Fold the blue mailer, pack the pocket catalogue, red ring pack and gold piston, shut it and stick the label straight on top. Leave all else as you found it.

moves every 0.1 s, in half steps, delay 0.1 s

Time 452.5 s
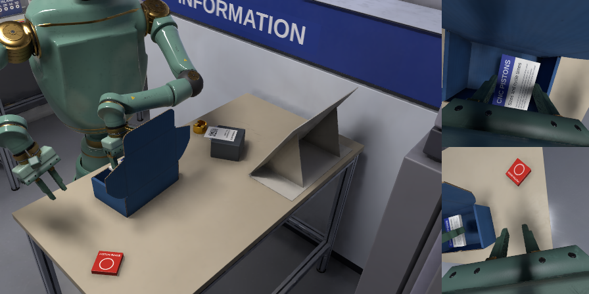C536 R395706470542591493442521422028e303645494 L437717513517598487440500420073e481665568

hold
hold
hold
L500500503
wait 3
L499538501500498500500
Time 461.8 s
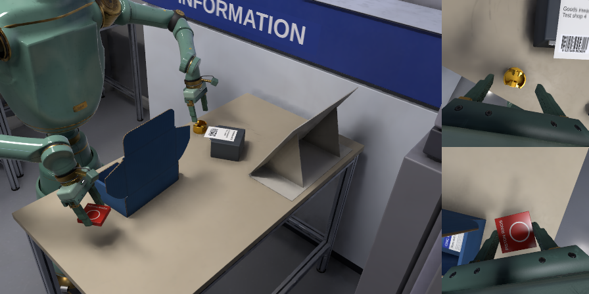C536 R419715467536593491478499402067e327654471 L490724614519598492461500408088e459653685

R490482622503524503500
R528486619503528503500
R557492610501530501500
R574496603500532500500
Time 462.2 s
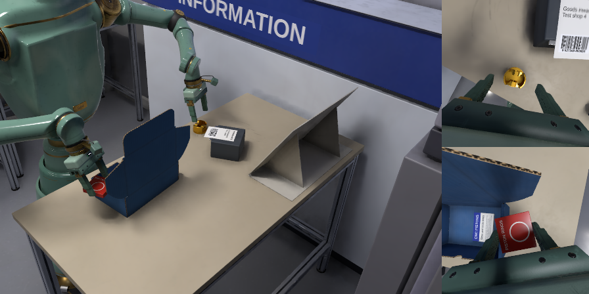C536 R424712492533593486459500409067e338657474 L490724614519598492461500408088e459653685

R578496596500532500500
R564504578500526500500e603508544
R544516556499518499500
R523514528499510499500
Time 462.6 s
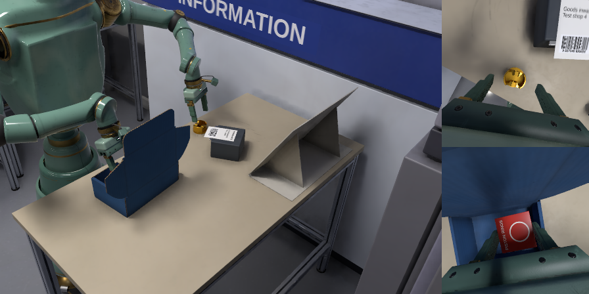C536 R438714509529593479442500419067e360660482 L490724614519598492461500408088e459653685

hold
R499498501501500499500
hold
R499502499
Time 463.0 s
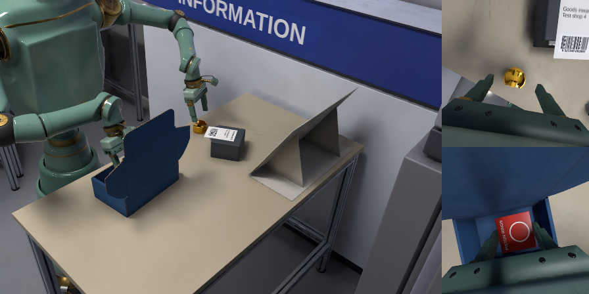C536 R439714510529593479440500420067e362661483 L490724614519598492461500408088e459653685

R500532500
R500570500
R499588501
R499588501
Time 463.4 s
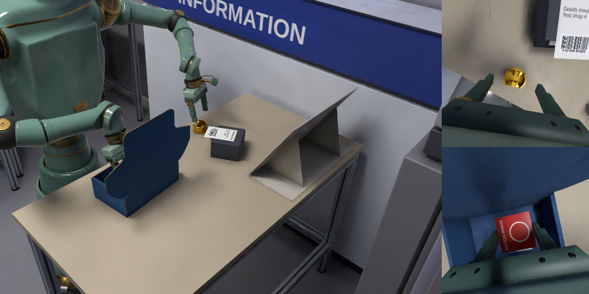C536 R439727510528593479440500420067e361667486 L490724614519598492461500408088e459653685

R499568501
R499542501500500500514
R499520501
hold
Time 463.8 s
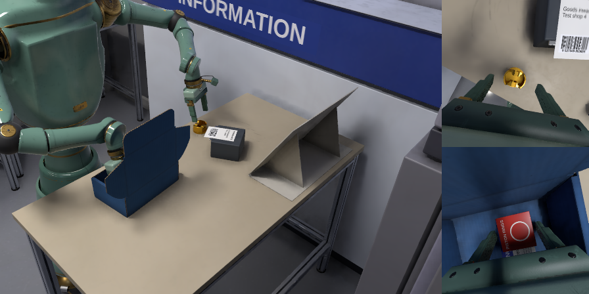C536 R439737510528594479440500420081e360672489 L490724614519598492461500408088e459653685

hold
hold
hold
R500464500 L499528501
R500430500 L497552500
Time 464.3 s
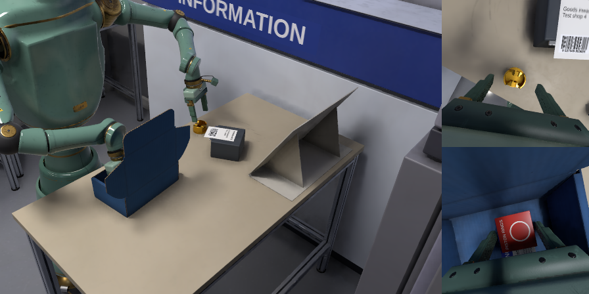C536 R439737510528594479440500420081e360672489 L490725614519598492461500408088e459653685

R500418500 L497554500
R500420500e507458480 L499544501
R500420500500500500500 L497534503
R500424500 L497522500
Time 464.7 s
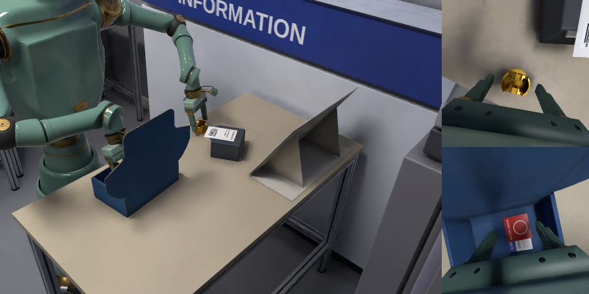C536 R439719510529593479440500420081e361665485 L489736614519598492461500408088e459658683

R500452500 L497512500
R500482500
hold
L500498500500500500473
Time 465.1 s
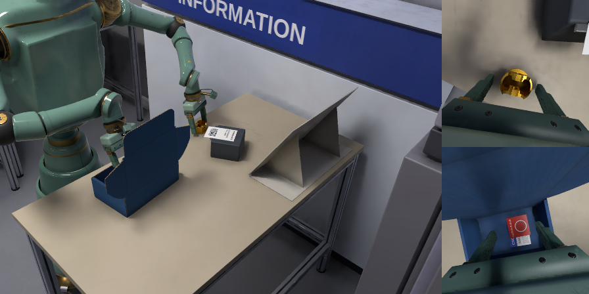C536 R439711510529593479440500420081e362660483 L489739614519598492461500408088e458659683

hold
hold
hold
L500498500500500500472
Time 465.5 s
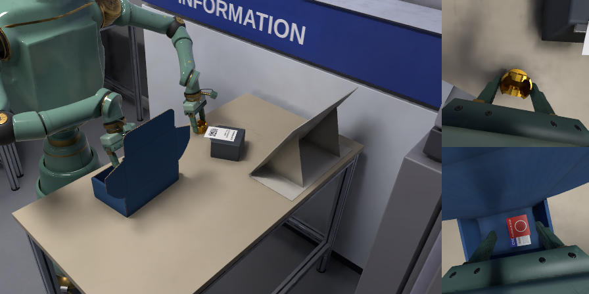C536 R439711510529593479440500420081e362660483 L489739614519598492461500408061e458659682

hold
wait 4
R497498500
hold
hold
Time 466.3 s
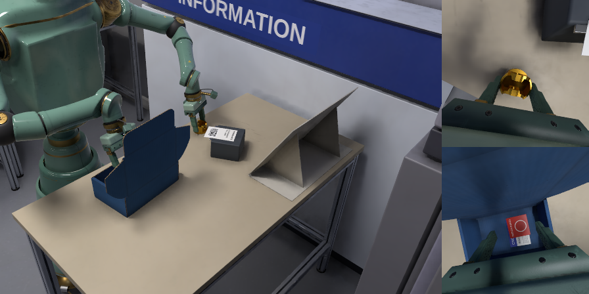C536 R439711510529593479440500420081e362660483 L489739614519598492461500408057e458659682

hold
R481498483501500499500 L500450503
R461496465504500496500 L500404500
R454494459504500496500 L494388489500502500500
R455494460505500497500 L486398474
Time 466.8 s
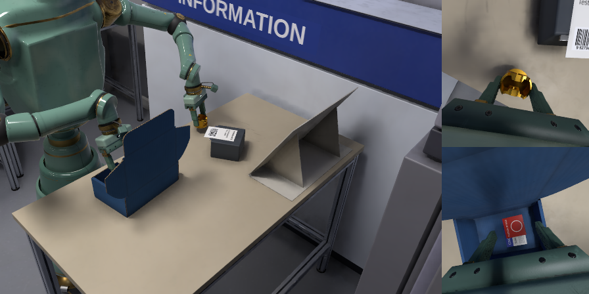C536 R435711507530593480440502420081e356659480 L489729614519598492461500408057e459655685

R457494461505500497500 L473430441501506501500
R455494460505500497500 L456462405500508500500
R457496459505500497500 L447484385500510500500
R457494459504500496500 L444494383500510500500
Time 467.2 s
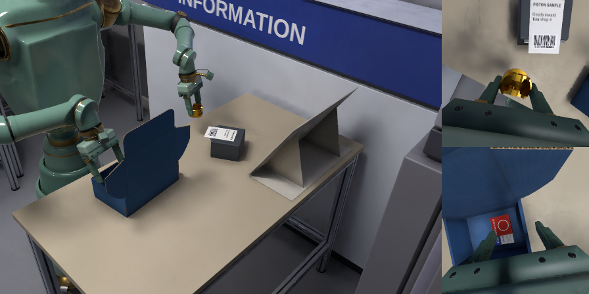C536 R424709497533593484441507420081e339657474 L482713599519598491457500410057e465656672

R455494460504500496500 L444498383500510500500
R455494460505500497500 L444496383497510500500
R455494460505500497500 L445496384497510500500
R455494460504500496500 L445496387500510500500
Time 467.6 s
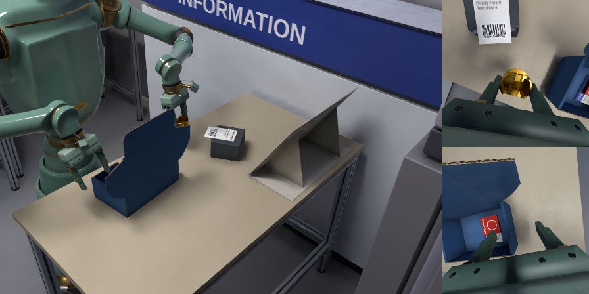C536 R414708488536592487441512420081e324653471 L470713573518598490450500413057e468662647

R455494460504500496500 L444496386500510500500
R455494460505500497500 L445494384499510499500
R457494461505502497500 L445494384497510500500
R457494461504502496500 L446498390497508500500
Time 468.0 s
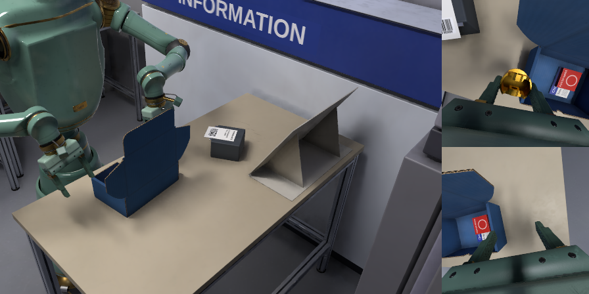C536 R406707480539592490441516421081e314650471 L459712551517598489445501417057e466663627

R455494460504500496500 L458506415497506500500
R458494463505500497500 L473514443499506499500
R475496477 L487512472
hold
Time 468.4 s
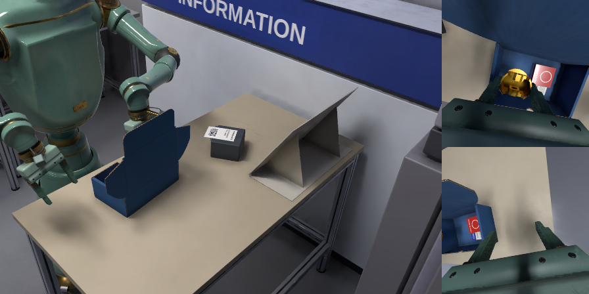C536 R396706472541591493441521422081e302644473 L450714532517598488441501420057e458664608

L500502503499500501500
L500500503
hold
hold
